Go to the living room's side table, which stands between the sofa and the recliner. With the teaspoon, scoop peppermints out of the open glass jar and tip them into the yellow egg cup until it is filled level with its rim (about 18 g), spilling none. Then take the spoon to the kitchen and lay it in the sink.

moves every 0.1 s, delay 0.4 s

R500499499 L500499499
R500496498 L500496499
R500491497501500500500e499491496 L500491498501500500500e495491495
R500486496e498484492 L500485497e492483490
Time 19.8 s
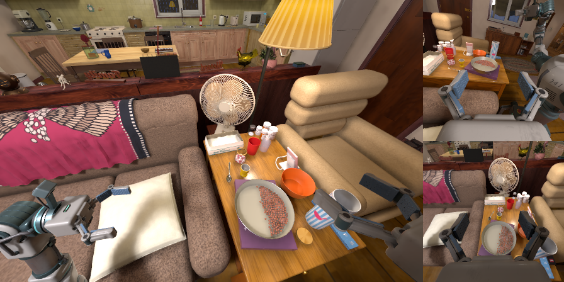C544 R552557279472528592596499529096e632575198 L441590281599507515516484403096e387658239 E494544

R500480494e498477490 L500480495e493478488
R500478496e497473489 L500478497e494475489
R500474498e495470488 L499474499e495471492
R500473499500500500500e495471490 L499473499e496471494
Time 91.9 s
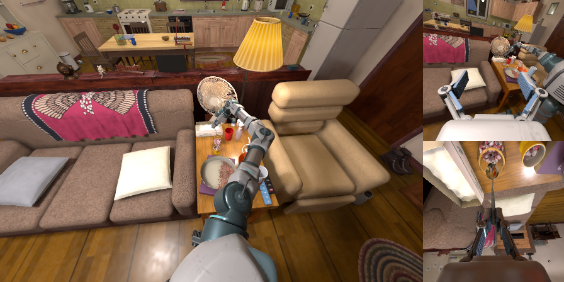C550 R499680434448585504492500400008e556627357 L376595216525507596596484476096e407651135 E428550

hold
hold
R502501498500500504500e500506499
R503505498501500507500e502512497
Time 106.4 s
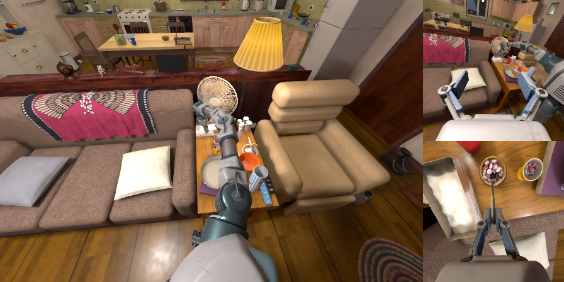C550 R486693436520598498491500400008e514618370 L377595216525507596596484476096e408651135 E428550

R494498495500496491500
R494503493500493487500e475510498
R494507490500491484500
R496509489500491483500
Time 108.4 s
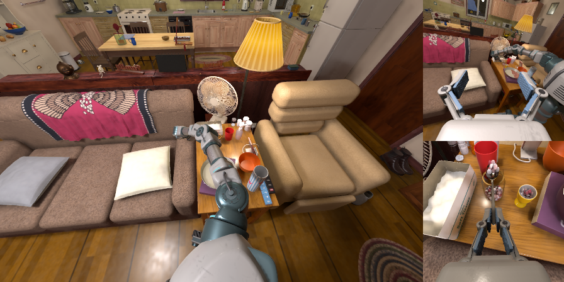C550 R480704426576560524530500405008e490630366 L377595216525507596596484476096e408651135 E428550

R500497485500500501500
R500497478
R500496473499500501500
R500496471499500501500
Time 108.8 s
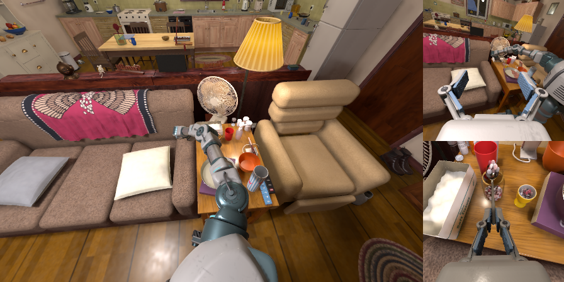C550 R480704425576560524530500405008e490630366 L377595216525507596596484476096e408651135 E428550

R499497471499501502500
R499497472499501502500
R499497474499501503500
R499498479498501506500
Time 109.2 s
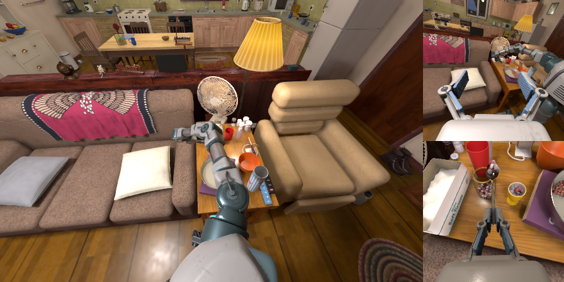C550 R480704417575561524531500405008e496626368 L377595216525507596596484476096e408651135 E428550

R499498486497502510500
R499497493496502514500
R499496498495502516500
R500495501495502517500
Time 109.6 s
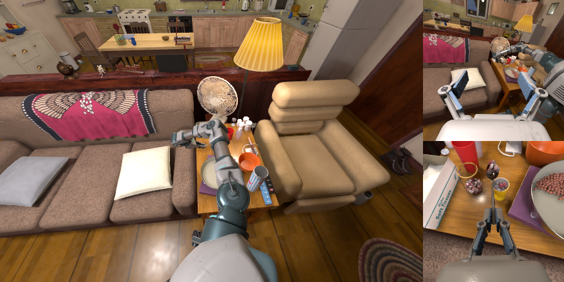C550 R479703406573564524531500405008e502624369 L377595216525507596596484476096e408651135 E428550

R501493502495503517500
R503490502495503517500
R503487502495503518500
R505487503496503518500
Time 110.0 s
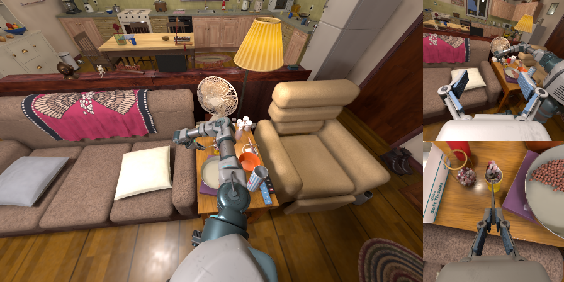C550 R478703402560578518528501404008e513622370 L377595216525507596596484476096e408651135 E428550

R506487503496503517500
R507486503497503516500
R508486503497503516500
R509487502497502515500
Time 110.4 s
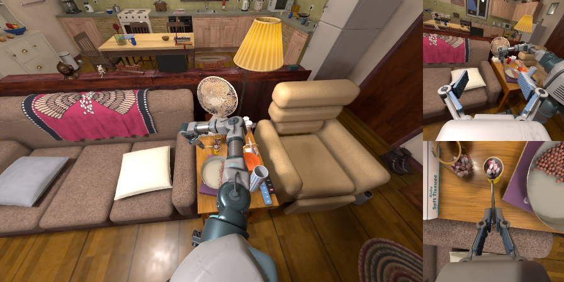C550 R479700403538592509524500403008e527620369 L377595216525507596596484476096e408651135 E428550

R510488503497502515500
R510488503497503516500
R510487503497503516500e525508486
R511487502498502516500e524511486
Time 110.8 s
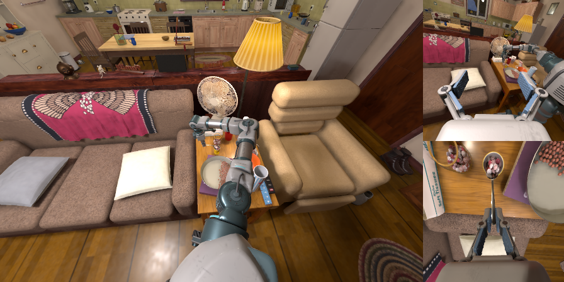C550 R482694405513599503520501402008e542620365 L377595216525507596596484476096e407651135 E428550

R512489502498502516500
R514490502498503516500
R514489502497503516500
R515489502497502517500
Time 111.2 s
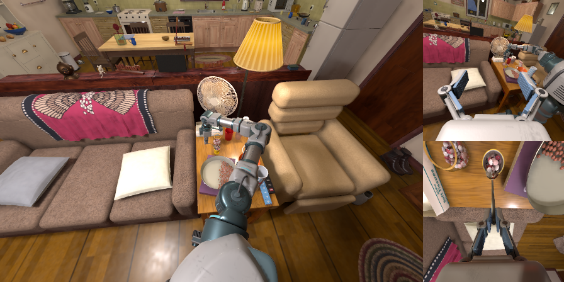C550 R486690407490599499516500401008e554623359 L376595216525507596596484476096e407651135 E428550

R515490502498502517500
R516490501499502515500e515516484
R513490500499501513500e511516486
R510490500499501510500
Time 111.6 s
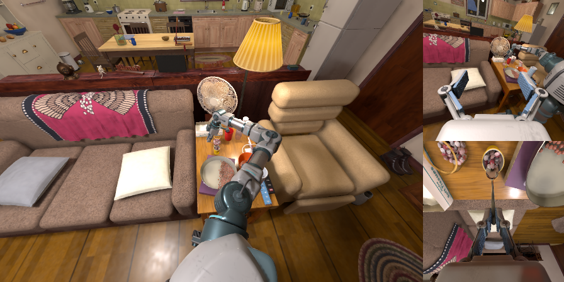C550 R491686408466594496512500401008e564627352 L376595216525507596596484476096e407651135 E428550

R506491500499500505500
R504493499500500502500
R501494499500500501500
hold
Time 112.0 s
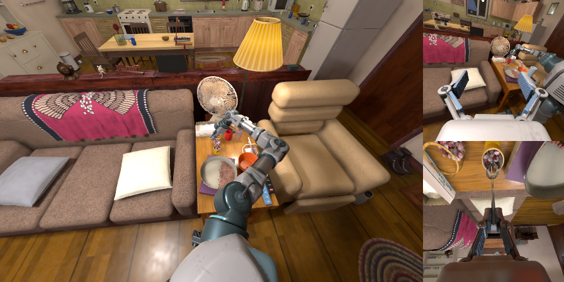C550 R497682409445584495510501400008e571633345 L376595216525507596596484476096e407651135 E428550

hold
hold
R498492498500500498500
R495485498501500496500
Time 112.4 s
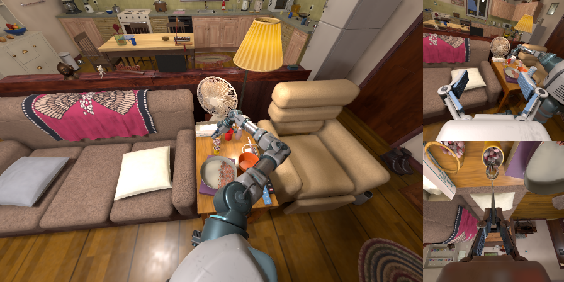C550 R499680410441580495509500400008e572635343 L376595216525507596596484476096e407651135 E428550

R493478501501501493500
R492476507501502491500e488486514
R494480519500504493500e482488518
R499487532500506495500e478491519
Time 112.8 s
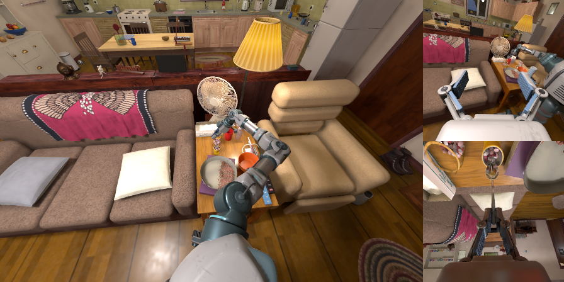C550 R498679410441581495509500400008e572634344 L376595216525507596596484476096e407651135 E428550

R503495541500508497500
R505500544501509499500
R507508536501508500500
R507515525502506502500
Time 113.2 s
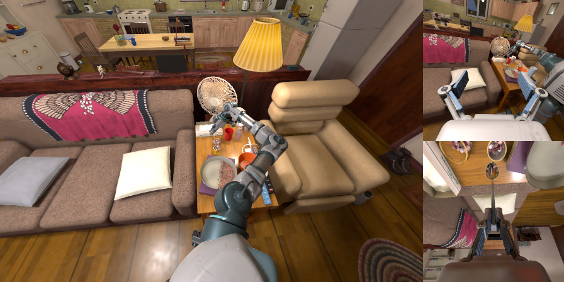C550 R495670414450587497506500400008e567628350 L376595216525507597596484476096e407651135 E428550

R506521513502504504500
R506524504502502505500e501510498
R506520499501501505500
R505514498500500505500
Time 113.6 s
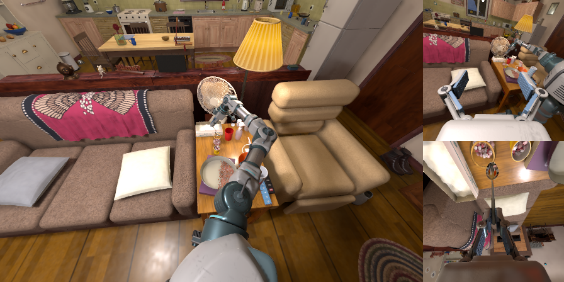C550 R497671431453588501495499400008e557625357 L376595216525507597596484476096e407651135 E428550

R503508498500500503500
hold
R501499499
R501498498
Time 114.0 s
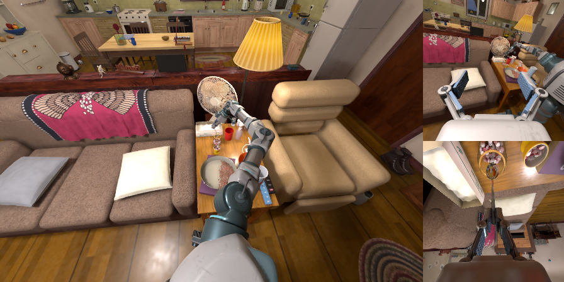C550 R499681435447585505491500400008e556627357 L376595216525507596596484476096e407651135 E428550

hold
hold
hold
R502501499501500504500
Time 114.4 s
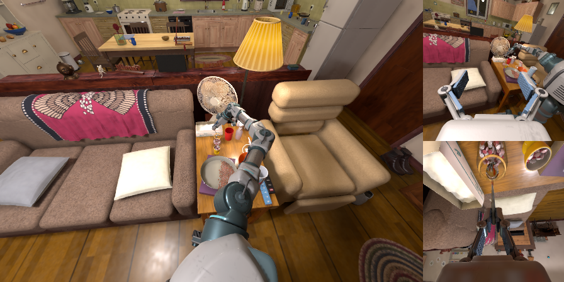C550 R500684435445583505491500400008e557628357 L376595216525507596596484476096e407651135 E428550

R504505498501500508500
R506510498501500512500
R507514499501500514500
R504515499501500512500
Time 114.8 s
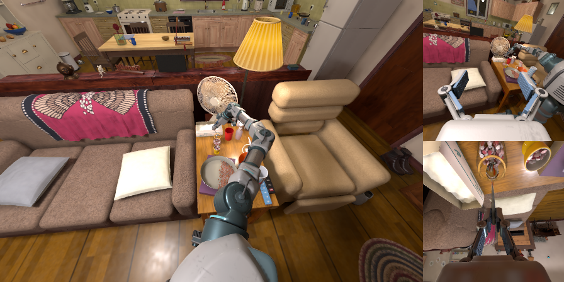C550 R500684434445583505491500400008e557628357 L376595216525507596596484476096e407651135 E428550

R501514498501500507500
R499511498501500499500e495507502
R497509499500500493500
R496505499499500487500
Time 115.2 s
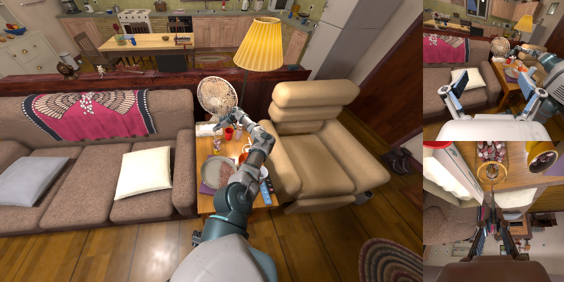C550 R502689435432573506491500400008e558634355 L376595216525507596596484476096e407651135 E428550

R497504499498500482500
R497503499498500481500
R498503499499500482500
R499502499499500483500
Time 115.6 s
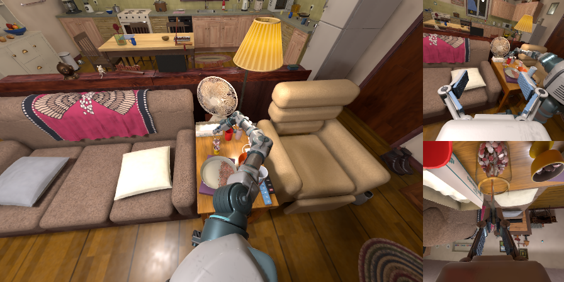C550 R501695434431572506491501400008e556637355 L376595216525507596596484476096e407651135 E428550

R500499499499500484500
R497494499499500486500
R493491499499500487500
R489490499499500486500
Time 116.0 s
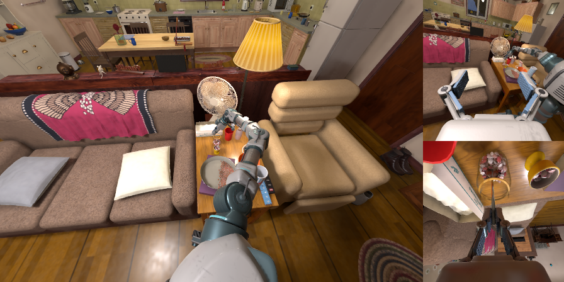C550 R500697435453588504492500400008e552629359 L376595216525507597596484476096e407651135 E428550

R487490499499500484500
R485493500499500483500
R484495501498500482500
R485498500498500482500
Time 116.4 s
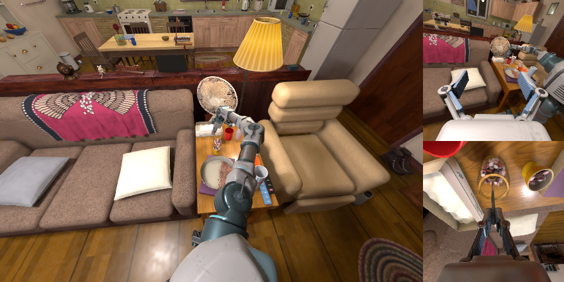C550 R498696435473596503492500400008e546624363 L376595216525507596596484476096e407651135 E428550

R486499500499500484500
R488498500500500487500
R490495499500500491500
R493493499500500495500
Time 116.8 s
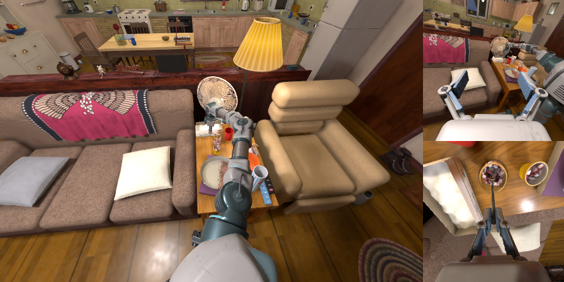C550 R492694436498600500492500400008e531620368 L376595216525507597596484476096e407651135 E428550

R494490499500500497500
R495489498500500498500
R494489498500499498500
R495491498500499497500
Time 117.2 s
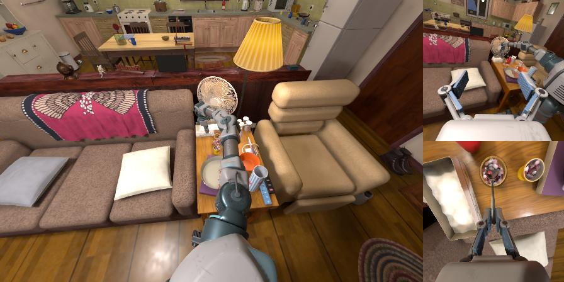C550 R486694436518598499491500400008e516619370 L376595216525507596596484476096e408651135 E428550

R495493497500498496500
R494499494500495492500
R493503492500493487500
R494507490500492484500
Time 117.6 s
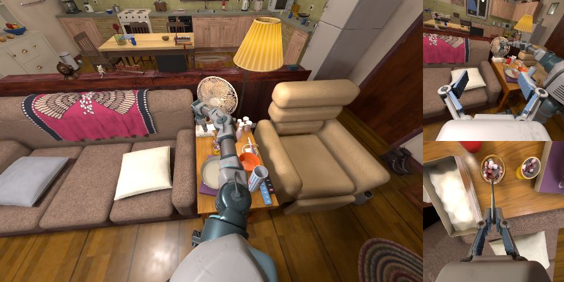C550 R483691436521598499492500400008e512618370 L376595216525507596596484476096e407651135 E428550

R495508490500491483500
R497509489501490483500e478513496
R499511489502490483500e483514495
R501512489502491484500e484514495
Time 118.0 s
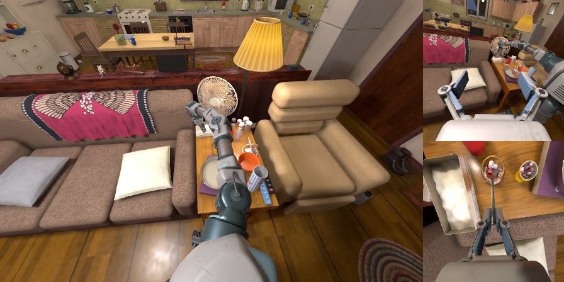C550 R480691435533594500498501400008e505618369 L376595216525507596596484476096e407651135 E428550

R502512489502491484500
R503513489503491484500
R504512490504491484500
R504509492503493488500e489515496
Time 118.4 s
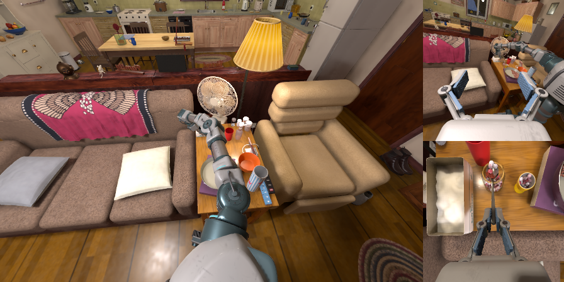C550 R479696431556583508513501401008e497622368 L377595216525507596596484476096e408651135 E428550

R503506495502495492500
R502502497501498496500
hold
hold
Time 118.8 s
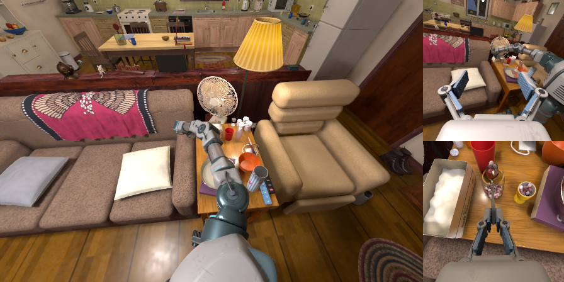C550 R480702427572566520526500404008e491627366 L377595216525507596596484476096e408651135 E428550

hold
hold
hold
R501497494
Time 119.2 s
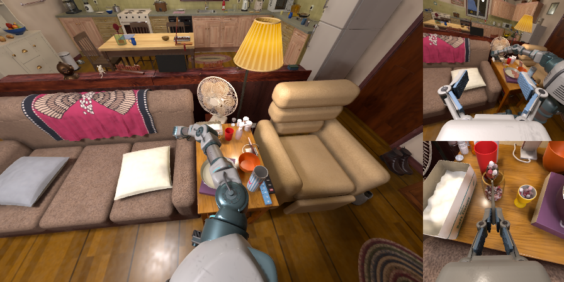C550 R480705426576560524530500405008e489630366 L377595216525507596596484476096e408651135 E428550

R500497489
R500497482500500501500
R500497476
R500497472500500502500
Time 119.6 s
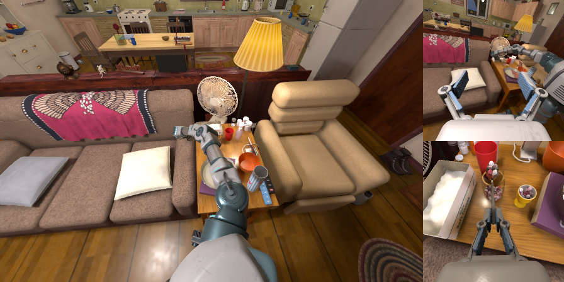C550 R480705426576560524530499405008e489630366 L377595216525507596596484476096e408651135 E428550

R499497470
R499497470499501501500
R498497471499501502500
R498497475498501504500
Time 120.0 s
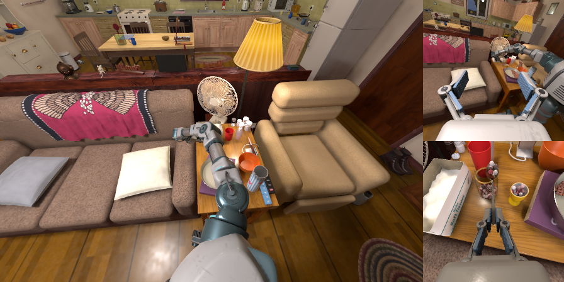C550 R480704419575561524531500405008e495627367 L377595216525507596596484476096e408651135 E428550

R498497480497501507500
R499497488496502511500
R499498495496503515500
R499496499495503517500
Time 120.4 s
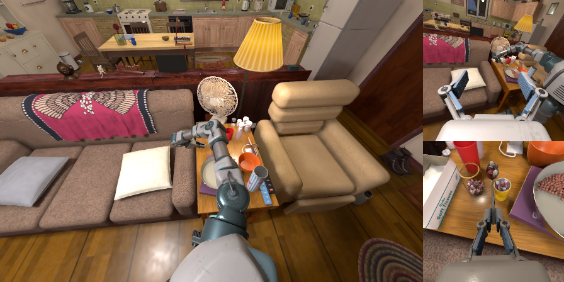C550 R479704406574563524531500405008e501624369 L377595216525507596596484476096e408651135 E428550

R500494501495502518500
R502490502495503518500
R503487502495503518500
R504486503496503518500
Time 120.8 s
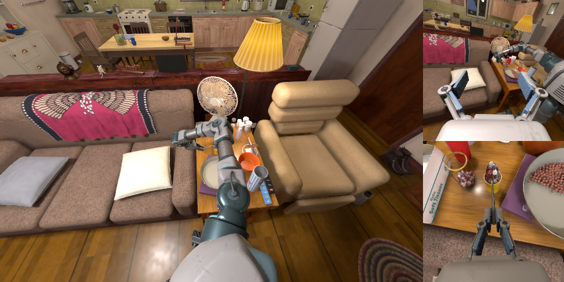C550 R478704401563575519528500404008e510622370 L377595216525507596596484476096e408651135 E428550

R505486503496503517500
R506486502496503516500
R506486503497503516500
R507487503497502515500
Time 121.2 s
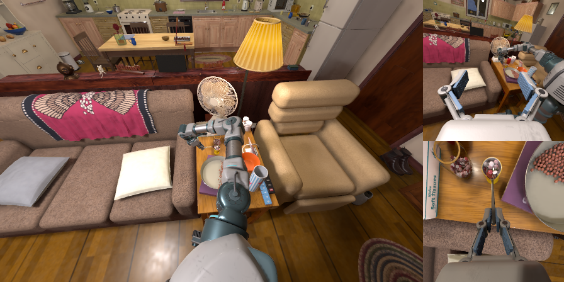C550 R478700402541591511525500403008e525620369 L377595216525507596596484476096e408651135 E428550

R509487502497502515500
R509487502497503515500e527508487
R510488502497503515500
R510488503498502515500
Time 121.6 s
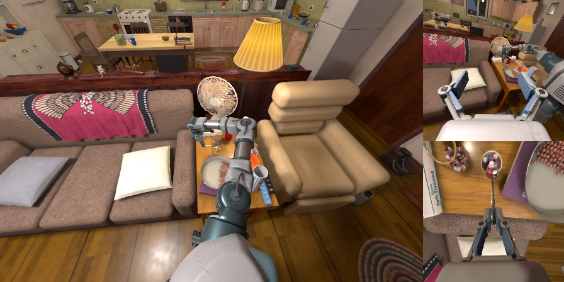C550 R480695404517598504520501402008e540620365 L376595216525507596596484476096e407651135 E428550

R511488503498502515500
R512489502498502515500
R513490502498503515500
R514490502498503516500
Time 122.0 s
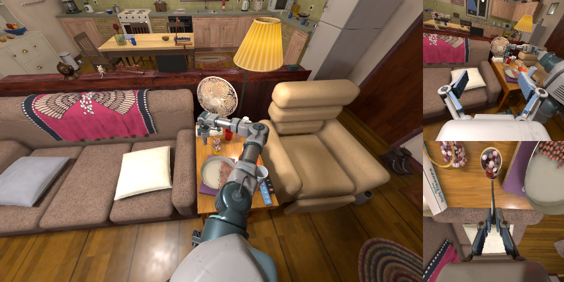C550 R484690406494600499516500401008e552623360 L376595216525507596596484476096e407651135 E428550

R515489502498502517500e519515483
R516489502498502517500e517517483
R516490501498502516500e514517484
R513490500498501513500e510514487
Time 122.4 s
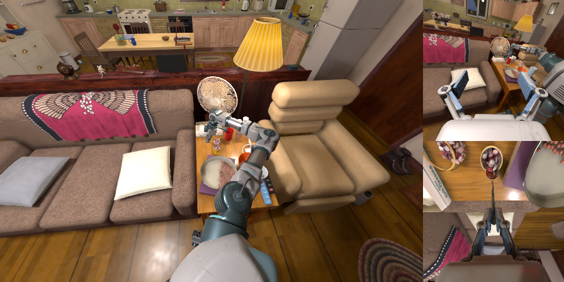C550 R489686407472596497513501401008e562626354 L376595216525507596596484476096e407651135 E428550

R510490500499501510500
R506491500500500506500
R503493499
R502496499
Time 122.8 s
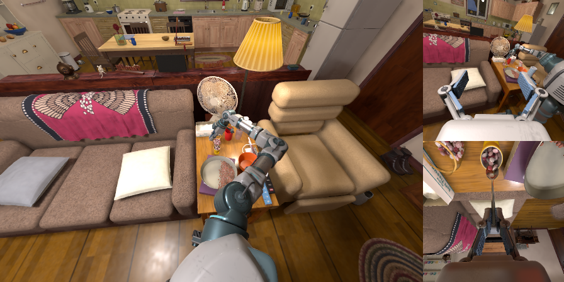C550 R495682408449586495510501400008e570633346 L376595216525507596596484476096e407651135 E428550

hold
hold
hold
hold
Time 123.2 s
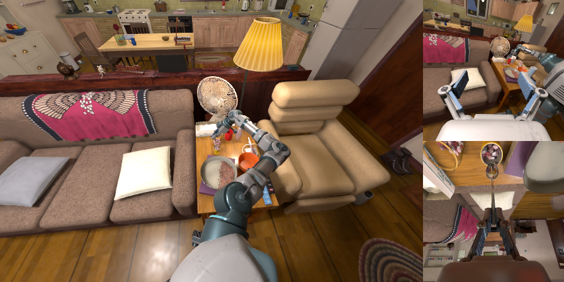C550 R498679409440580495509501400008e572636343 L376595216525507596596484476096e407651135 E428550

R498492499500500498500
R496485499500500496500
R494479503501501493500
R493476509501502491500
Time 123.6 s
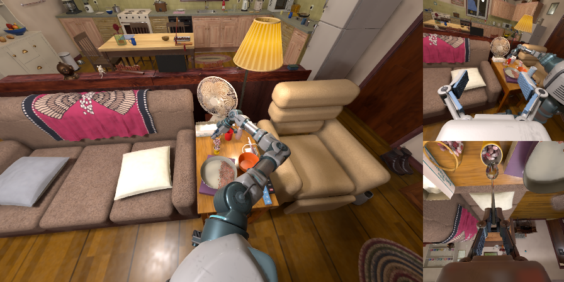C550 R498679409441580495509501400008e572636343 L376595216525507596596484476096e407651135 E428550

R495480521500504493500e481488519
R499488533500507495500e476490522
R504496542500509497500e475490520
R506501544501509499500e474492519
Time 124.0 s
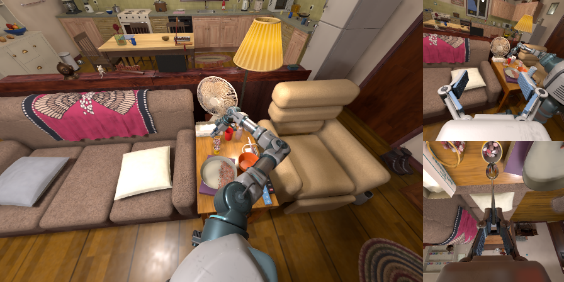C550 R497674410445584496509500400008e571632345 L376595216525507596596484476096e407651135 E428550

R506508536502508501500e479498514
R506515524502506502500
R507521512501503504500
R507524503501501505500
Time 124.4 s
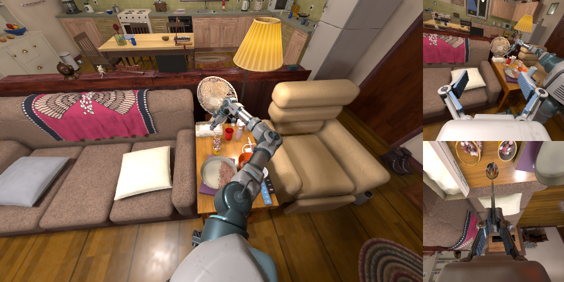C550 R496669423452588499500499400008e562627354 L376595216525507597596484476096e407651135 E428550

R506520499501501505500
R505514498501501504500
R503507498501500503500
R501502499
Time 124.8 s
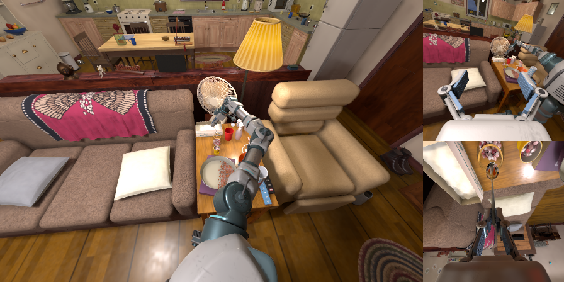C550 R498676434450586504492499400008e555627358 L376595216525507596596484476096e407651135 E428550

hold
hold
hold
R502501498500500504500
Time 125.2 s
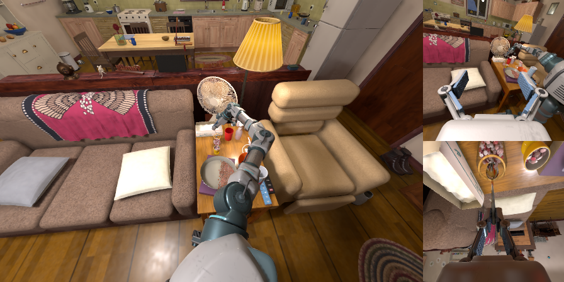C550 R500684434445583505491500400008e557629356 L376595216525507596596484476096e407651135 E428550

R504505498501500508500
R507510499501500511500
R507514498501500513500
R504516498501500512500e498521496
